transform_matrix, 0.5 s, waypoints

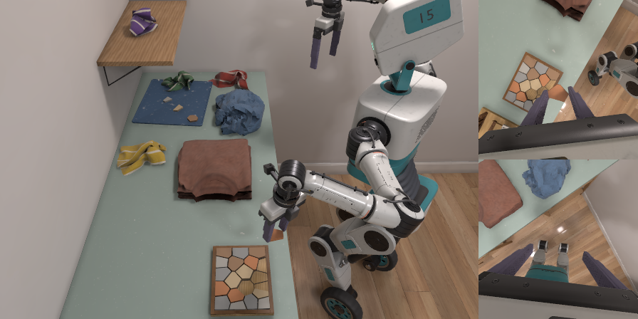R 368 -29 375, 0 0 -100, 0 -100 0, 128. L 109 607 161, 14 -3 -99, -19 -98 0, 51. Base. Camera -258 1198 1060, 48 -57 -67, -76 -65 0
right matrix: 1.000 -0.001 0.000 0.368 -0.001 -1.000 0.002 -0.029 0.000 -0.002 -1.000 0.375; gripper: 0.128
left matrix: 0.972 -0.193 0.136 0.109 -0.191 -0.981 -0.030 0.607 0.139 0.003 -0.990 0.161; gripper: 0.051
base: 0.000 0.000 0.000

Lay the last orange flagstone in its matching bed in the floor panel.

left matrix: 0.973 -0.184 0.142 0.103 -0.183 -0.983 -0.025 0.672 0.144 -0.002 -0.990 0.075; gripper: 0.042
